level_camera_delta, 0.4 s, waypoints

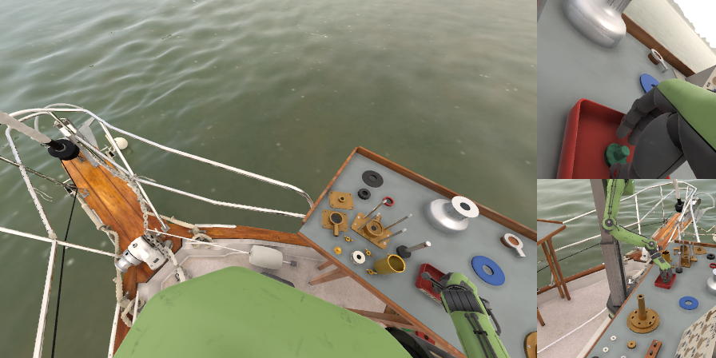R 617 744 35, 16 99 -5, 88 -12 46, 29, tips 14 25 124, 24 68 126, 6 69 125, -10 40 66. Base. Camera 772, 0 83 55, 100 0 0

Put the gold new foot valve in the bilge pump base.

R499481501499512500499t500499500i500500500m500500500r500500499 B500500500
